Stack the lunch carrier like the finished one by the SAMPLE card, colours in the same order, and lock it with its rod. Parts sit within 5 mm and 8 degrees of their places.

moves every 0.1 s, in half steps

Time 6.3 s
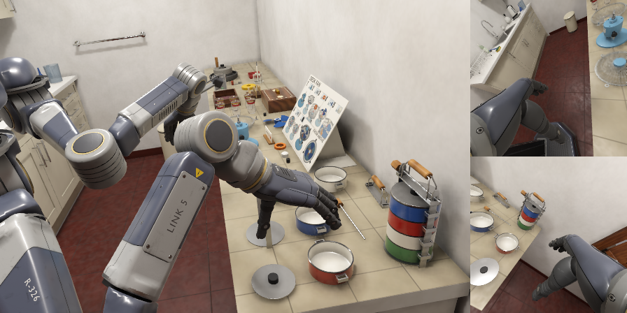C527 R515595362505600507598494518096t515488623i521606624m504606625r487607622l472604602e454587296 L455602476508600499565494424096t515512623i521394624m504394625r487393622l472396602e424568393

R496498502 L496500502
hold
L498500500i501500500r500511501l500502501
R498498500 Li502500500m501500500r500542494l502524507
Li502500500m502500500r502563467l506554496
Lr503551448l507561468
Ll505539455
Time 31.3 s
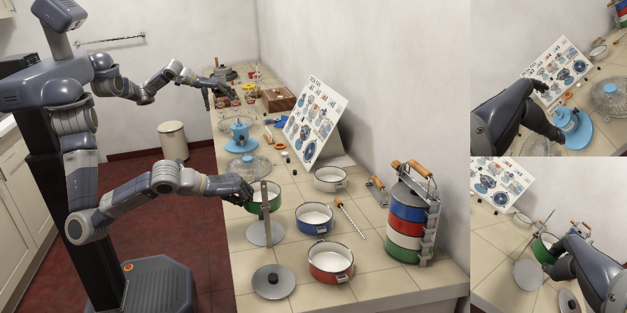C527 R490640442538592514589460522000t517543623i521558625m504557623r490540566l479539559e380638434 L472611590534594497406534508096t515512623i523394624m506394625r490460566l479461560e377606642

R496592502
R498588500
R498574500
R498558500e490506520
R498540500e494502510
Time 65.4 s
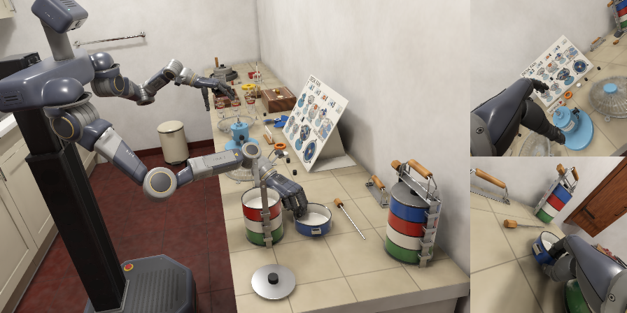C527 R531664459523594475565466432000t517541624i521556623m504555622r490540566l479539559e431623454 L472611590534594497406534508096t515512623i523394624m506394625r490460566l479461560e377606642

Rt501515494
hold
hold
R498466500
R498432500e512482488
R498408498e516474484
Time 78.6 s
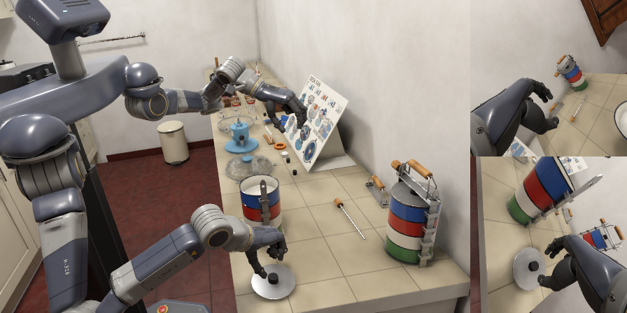C527 R504652397524597492561491579046t515516625i524578625m506577625r490540566l479539559e414632347 L530596471531594486415534540040t515481624i524426625m507426625r490460566l479461560e465595553

R502538502t500506500i500496500m500495500
R500544502t500506500i500496500m500495500
R500540500t500505500i500496500m500495500
R498530500t500504500i500496500m500495500
R498516500t500504500i500496501m500495500
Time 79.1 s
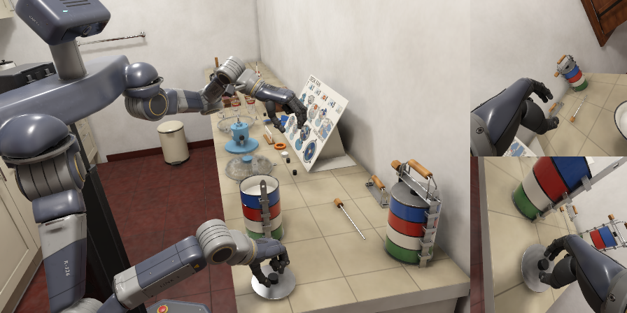C527 R505662397524597492561491579031t515524625i524572625m506569625r490540566l479539559e410635351 L530596471531594486415534540040t515481624i524426625m507426625r490460566l479461560e465595553

R498506498t500505500i500496501m500495500
Rt500505500i500495500m500495500
Rt500505500i500493500m500495500
Rt501505500i500493500m500500499
Rt501505500i500499500
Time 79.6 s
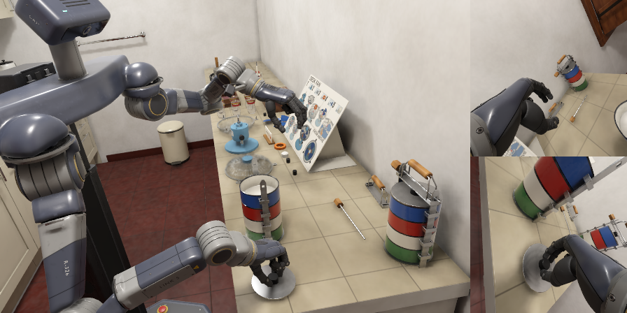C527 R505662397524597492561491579021t514529625i524565626m506565625r490540566l479539559e410636351 L530596472531594486415534540040t515481624i524426625m507426625r490460566l479461560e465595553

Rt501503499i499497499m500497499
Rt502508498i499494498m500493499r500500499l500500499
Rt502512496i499490497m500491498r500500497l501500497
R498504500t502514496
Rr500500497l501501497
R498500498500500500500r500500497l501501497
R498476498m500493497
R498448500r500500497l500500498
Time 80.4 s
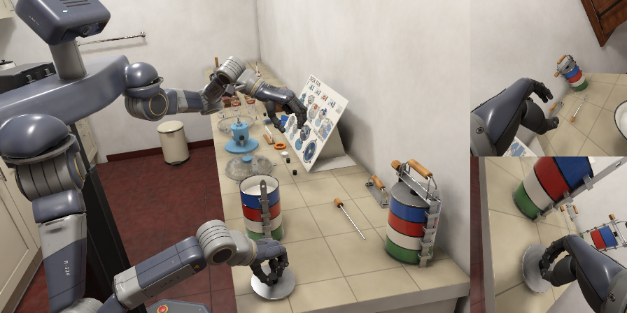C527 R505661397524597492561492579018t514530624i525564626m506563625r490540561l479540555e411635350 L530596471531594486415534540040t515481624i524426625m507426625r490460566l479461560e465595553

R498420502e534470468
R496406500t502514496r500501497l500500498e543462461
R496400500e548458463
R498400502e552454467
R498400504r500501499l500501499e554448471
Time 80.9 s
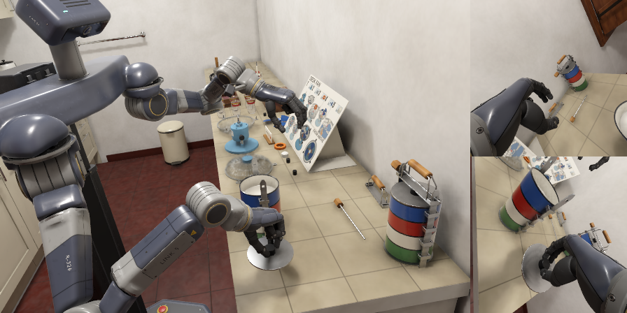C527 R505636397524597492561491579018t514530624i525564626m506563625r490541558l479540552e422625341 L530596471531594486415534540040t515481624i524426625m507426625r490460566l479461560e465595553

R496402506e554446473
R496402506e554442477
R494402508r499501499l500501499e554438481
R492402514e554434485
R490410524
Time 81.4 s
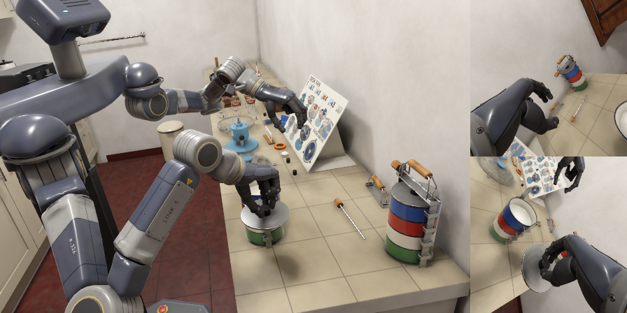C527 R504609400524597492561491579018t514530624i525564626m506563625r490542556l478542551e437608336 L530596471531594486415534540040t515481624i524426625m507426625r490460566l479461560e465595553

R487436550
R485466578
R489482592
R495490596
R499492596e561466553
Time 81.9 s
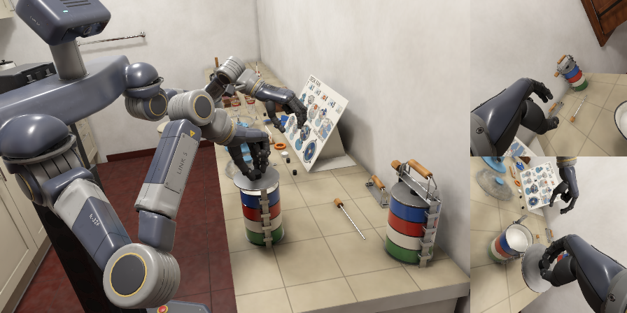C527 R501599420524597492561492579018t514530624i525564626m506563625r490542556l478542551e454597344 L530596472531594486415534540040t515481624i524426625m507426625r490460566l479461560e465595553

R501494596e557466557
R501498592
R501506582
R499524550
R498534516
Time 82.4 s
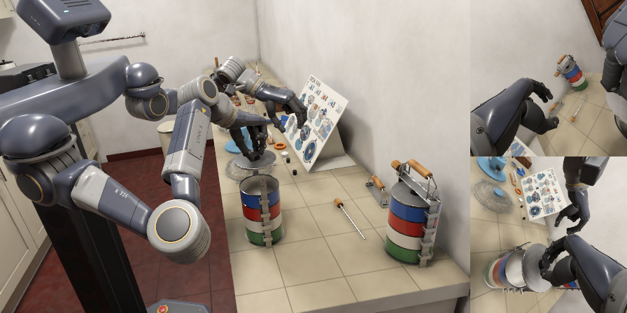C527 R502601443524597491561492579018t514530624i525564626m506563625r490542556l478542551e466592359 L530596472531594486415534540040t515481624i524426625m507426625r490460566l479461560e465595553

R498524498
hold
R496500498
hold
hold
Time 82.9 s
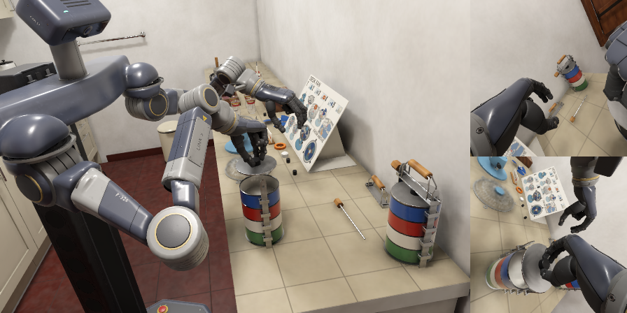C527 R502604443524597492561492579018t514530624i525564626m506563625r490542556l478542551e465594359 L530596472531594486415534540040t515481624i524426625m507426625r490460566l479461560e465595553

R498498498
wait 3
R498498498
hold
Rm500494498r500501499
hold
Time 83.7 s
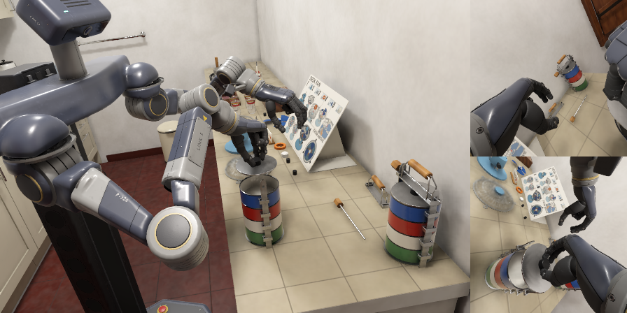C527 R502604443524597492561492579018t514530624i525564626m507563625r490543556l478542551e465594359 L530596472531594486415534540040t515481624i524426625m507426625r490460566l479461560e465595553

hold
R500510500
R504522502500500502500
R502534502
R498544500e486526490
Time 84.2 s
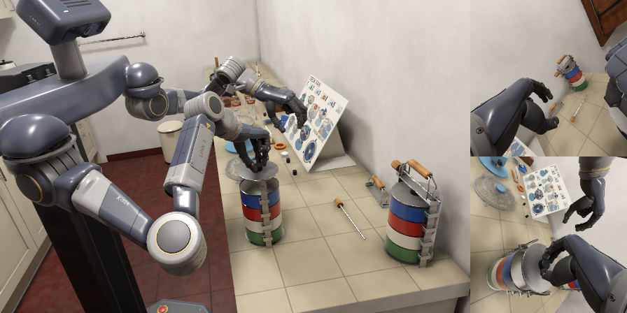C527 R503610444523597492561492579018t514530624i525564626m507563625r490543556l478542551e464597359 L530596472531594486415534540040t515481624i524426625m507426625r490460566l479461560e465595553

R496548498e482528486
R496544498
R496534500
R496522500
R496512500
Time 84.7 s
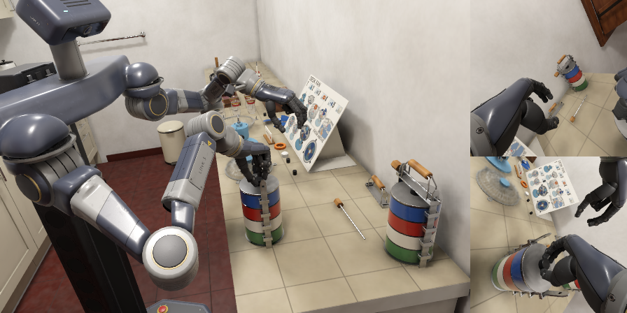C527 R503620444523597492561492579018t514530624i525564626m507563625r490543556l478542551e460603357 L530596472531594486415534540040t515481624i524426625m507426625r490460566l479461560e465595553

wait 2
Rt501507498i499496499m500497499
R498500498t501500500i500499500m500499500
Rt500498500i500502500m500502500
Rt500498500i500503500m500503500
Rt500497500i500504500m500504500
Rt500492500i500507500m500508500r500499502l500499501
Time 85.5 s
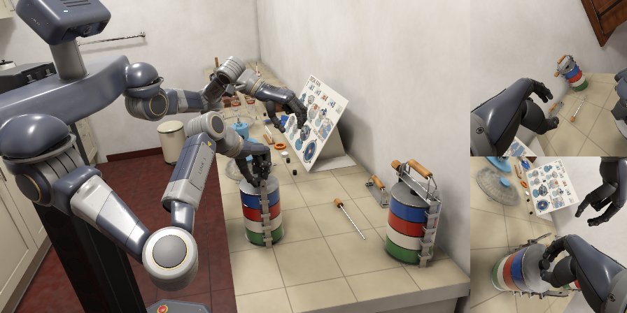C527 R503620444523597492561492579024t514527624i525568626m507567626r490543556l478542551e460604357 L530596472531594486415534540040t515481624i524426625m507426625r490460566l479461560e465595553

Rt501491500i499506500r500497503l501497503
Rt502491500r500498506l500499504
Rt502493500r500499504l500499503
Rl501500506
Rr500500502
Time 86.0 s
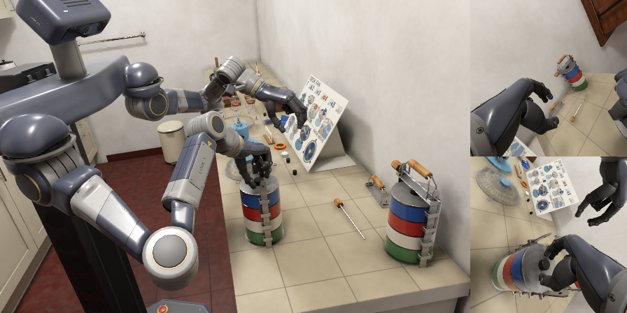C527 R503620444523597492561492579038t514519624i524573626m507573626r490540561l479539557e460604357 L530596472531594486415534540040t515481624i524426625m507426625r490460566l479461560e465595553

Rt502497501r500500502
Rt502498501r500500502
Rr500500502
Rt502499501r500500502
R498486498r500500502
R498456498
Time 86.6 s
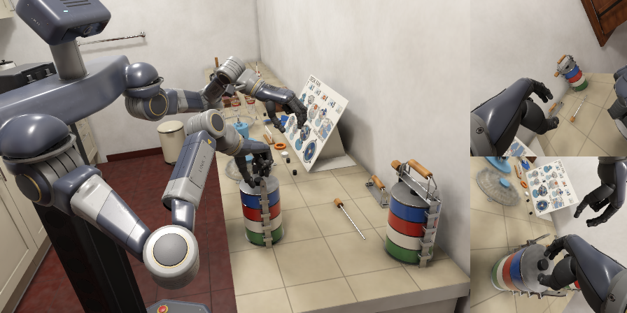C527 R503618443523597491561492579039t516518625i524573626m507573626r490540565l479540559e461603357 L530596472531594486415534540040t515481624i524426625m507426625r490460566l479461560e465595553

R496426494502502500500t500502500r500500501 L512508500500498498500
R494408486504506498500t499503500e522444502 L536522502500492498500
R492416468506514498500 L560536501500486496500
R487442442510524496500 L578546503500484494500
R485472428512532494500 L586552503498482494500e518528472
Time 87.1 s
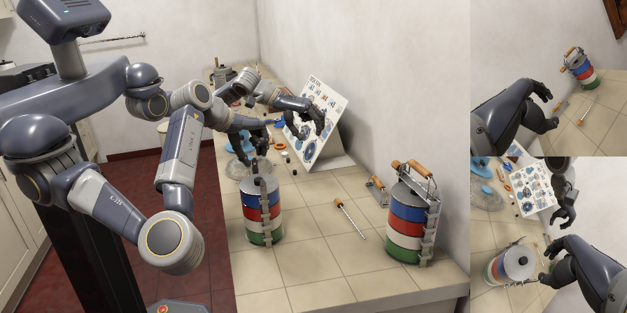C527 R501598435525597494571486569036t516521625i524573626m507573626r490540566l479540559e463593355 L546605473535593489412537530040t515481624i524426625m507426625r490460566l479461560e467600549

R483498424512534494500 L586554503498482494500e520524470
R483514426512534496500 L586554505500482492500e524526464
R483522430512532496500 L588554505500480492500e525526460
R485528432512532494500 L590554505498480494500e527522456
R489534434512534494500 L588554505498480494500e529518452
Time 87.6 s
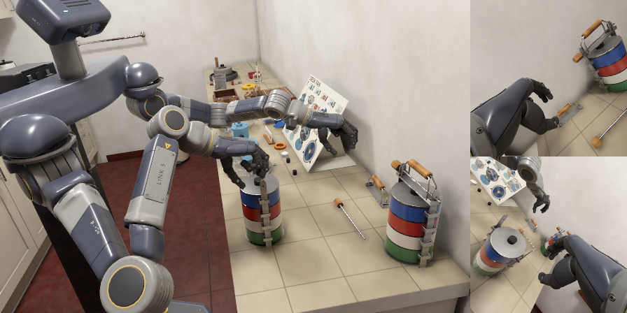C527 R498603415529596498588475541036t516521625i524573626m507573626r490540566l479540559e449604343 L571621475541591494410541514040t515481624i524426625m507426625r490460566l479461560e474606539

R491546446512534496500 L588554505500480492500e531516450
R493558462512534496500 L588552505500482492500e533510446
R498566478512534494500 L586554505498482492500e533508440
R498570490512532494500 L584556507498482492500e533504436
R496562496510528494500 L562556505500486494500
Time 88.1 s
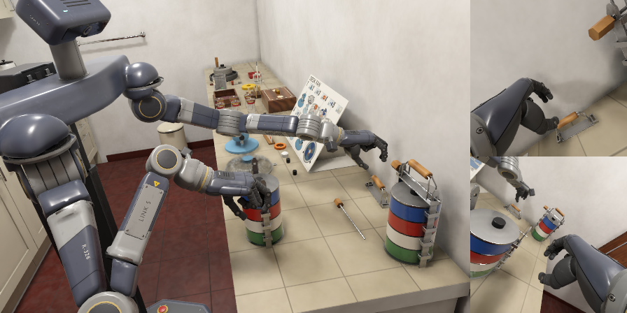C527 R497621407533594500594467508036t515521625i524573626m507573626r490540566l479540559e432621343 L595636476546589501411546499040t515481624i524426625m507426625r490460566l479461560e483609524

R496548498508522496500 L530552502
R498530498504514498500 L508538500
R498512500 L500516502
hold
R498498500500500500500
hold
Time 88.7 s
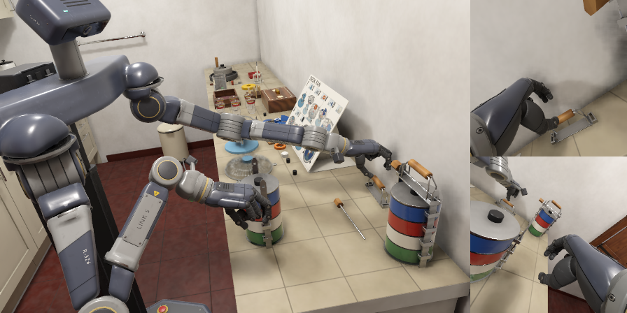C527 R497626407534594500594466498036t515521625i524573626m507573626r490540566l479540559e426628346 L598643477547588502412547497040t515481624i524426625m507426625r490460566l479461560e484611519

hold
hold
hold
R498500502
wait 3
L498518500498496500500t500495500i500505500m500505500
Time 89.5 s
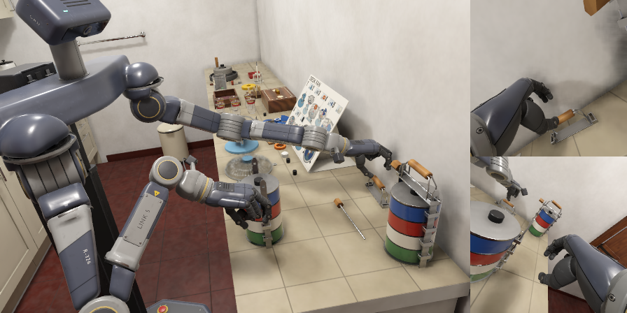C527 R497626407534594500594466499036t515521625i524573626m507573626r490540566l479540559e426628347 L598644477547588502412547497040t515480624i524426625m507426625r490460566l479461560e484611519

L498536502498494500500
L496542500500496500500i500505500
L496538500t500497500i500505500m500505500
L498526500t500497500i500505500
L498516500t500497500i500505500m500505500
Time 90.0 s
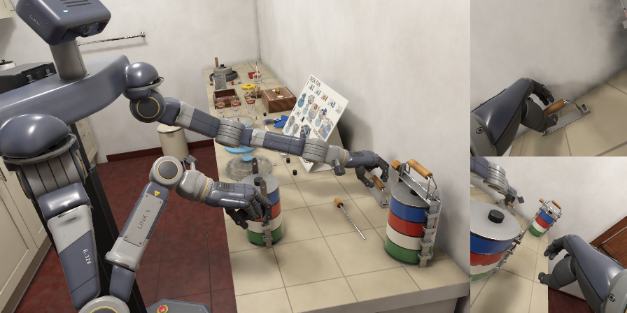C527 R497626407534594500594466499036t515521625i524573626m507573626r490540566l479540559e426628347 L598654477547588503412547494025t516474624i524435625m507434625r490460566l479461560e483615515

Lt500497500i500505500m500505500
L498500500t499497500i500505500m500505500
Lt499496500i500499500m500505500
Lt500496500i500498500m500505500
Lt500496500m500502500
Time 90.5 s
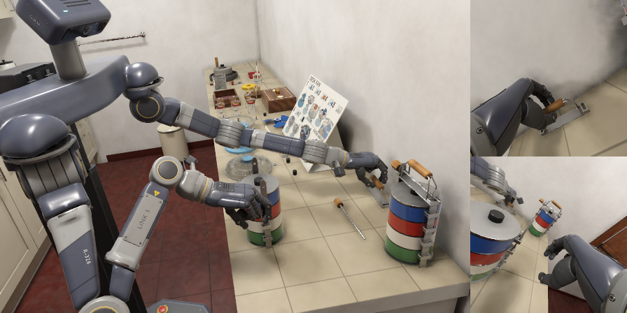C527 R497626407534594500594466499036t515521625i524573626m507573626r490540566l479540559e426628347 L598654477547588503412547494017t515470624i524436625m507439626r490460566l479461560e482615515

Lt500498499i500502499
Lt501492498i499506499m499505498r500500498l500499498
Lt501487496i499508498m499508496r500500497l501500497
Lt501485495i499508498m499509495l501500497
Lt501484495m500509496r500500497l501500497
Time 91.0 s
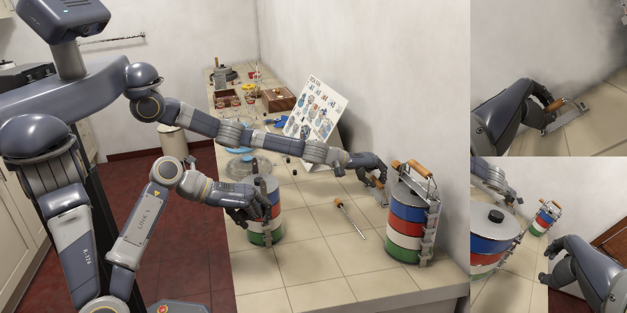C527 R497626407534594500594466499036t515521625i524573626m507573626r490540566l479540559e426628347 L598654477547588503412547494013t515468624i523440625m506441625r490460563l479461557e482615515

Lr500500497
Lr500500497l500500498
Lr500500497l500500498
L498496500
Lr500499497l500499498
hold
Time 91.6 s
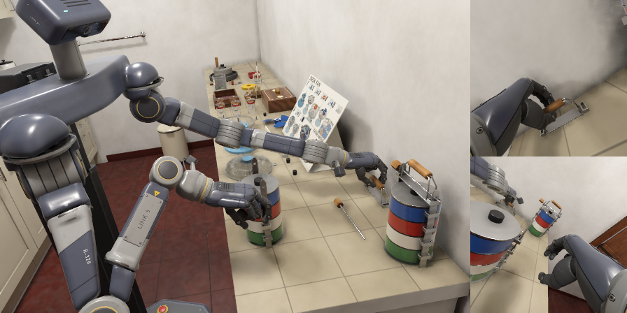C527 R497626407534594500594466499036t515521625i524573626m507573626r490540566l479540559e426628347 L598654477547588503412547494013t515468624i523440625m507441625r491459558l479460553e482615515

hold
L494466498r499499499l500499499e506486510
L488434496e508478522
L468420490e498486530
L444420483500502500500r500499499l500499499e488496532
